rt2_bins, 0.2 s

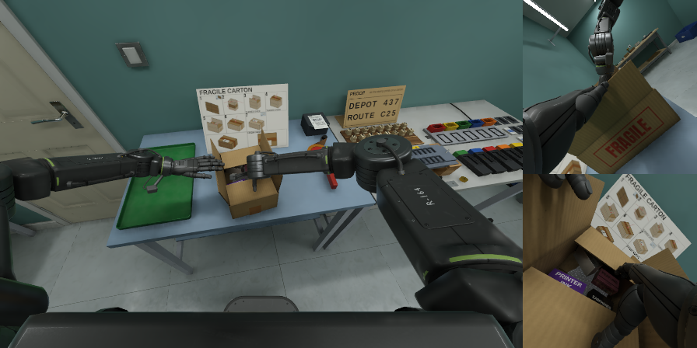R 561 34 954, 1 0 -100, 99 13 1, 81, tips 12 -31 89, 19 102 94, 3 106 93, -11 111 87, -26 105 70. L 513 203 1001, 10 -41 -91, -21 88 -42, 25, tips 47 -87 63, 22 -120 82, 3 -129 85, -15 -120 84, -33 -105 69. Base. Head 0 52. Camera 125 1 1530, 62 0 -79, 0 -100 0

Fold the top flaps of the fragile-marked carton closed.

0 128 128 128 128 128 128 0 129 128 128 127 130 127 128 130 127 128 128 128 128 128 128 129 139 140 132 130 140 179 128 128 128 129 127 127 128 128 128 128 128 128 128 129 129 128 128 128 128 128
